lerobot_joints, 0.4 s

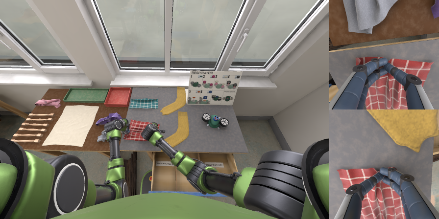R joints -48 5 86 -34 -71 -117, 424 79 777, -2 0 -100, -99 16 2, 0, tips 0 -10 145, 12 0 146, -12 2 147. L joints 16 -9 101 21 -59 145, 458 294 776, -2 0 -100, 97 -24 -2, 0, tips 0 8 145, 12 -1 146, -12 2 145. Torso joints 659. Base. Head 0 57. Camera 100 0 1651, 54 0 -84, 0 -100 0
{"right_j1.pos": -48.2, "right_j2.pos": 5.5, "right_j3.pos": 85.9, "right_j4.pos": -34.1, "right_j5.pos": -71.2, "right_j6.pos": -117.3, "right_grip.pos": 0, "right_thumb_x.pos": 0.0, "right_thumb_y.pos": -10.0, "right_thumb_z.pos": 145.4, "right_index_x.pos": 11.5, "right_index_y.pos": -0.5, "right_index_z.pos": 146.0, "right_middle_x.pos": -11.5, "right_middle_y.pos": 2.3, "right_middle_z.pos": 146.8, "left_j1.pos": 15.9, "left_j2.pos": -8.6, "left_j3.pos": 101.0, "left_j4.pos": 21.3, "left_j5.pos": -59.0, "left_j6.pos": 144.9, "left_grip.pos": 0, "left_thumb_x.pos": 0.0, "left_thumb_y.pos": 7.9, "left_thumb_z.pos": 144.7, "left_index_x.pos": 11.5, "left_index_y.pos": -1.4, "left_index_z.pos": 146.0, "left_middle_x.pos": -11.5, "left_middle_y.pos": 2.1, "left_middle_z.pos": 145.4, "t1.pos": 658.6, "forward.pos": 0.0, "left.pos": 0.0, "turn_left.pos": 0.0, "pan.pos": 0.1, "tilt.pos": 57.2}

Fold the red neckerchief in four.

{"right_j1.pos": -48.3, "right_j2.pos": 5.3, "right_j3.pos": 87.5, "right_j4.pos": -33.7, "right_j5.pos": -72.7, "right_j6.pos": -118.2, "right_grip.pos": 0, "right_thumb_x.pos": 0.0, "right_thumb_y.pos": 16.0, "right_thumb_z.pos": 130.2, "right_index_x.pos": 11.5, "right_index_y.pos": -18.8, "right_index_z.pos": 135.5, "right_middle_x.pos": -11.5, "right_middle_y.pos": -19.5, "right_middle_z.pos": 134.5, "left_j1.pos": 15.8, "left_j2.pos": -8.8, "left_j3.pos": 102.7, "left_j4.pos": 20.8, "left_j5.pos": -60.6, "left_j6.pos": 145.7, "left_grip.pos": 0, "left_thumb_x.pos": 0.0, "left_thumb_y.pos": -17.6, "left_thumb_z.pos": 129.7, "left_index_x.pos": 11.5, "left_index_y.pos": 18.5, "left_index_z.pos": 134.8, "left_middle_x.pos": -11.5, "left_middle_y.pos": 20.1, "left_middle_z.pos": 134.5, "t1.pos": 658.2, "forward.pos": 0.0, "left.pos": -0.1, "turn_left.pos": 0.0, "pan.pos": 0.1, "tilt.pos": 57.2}
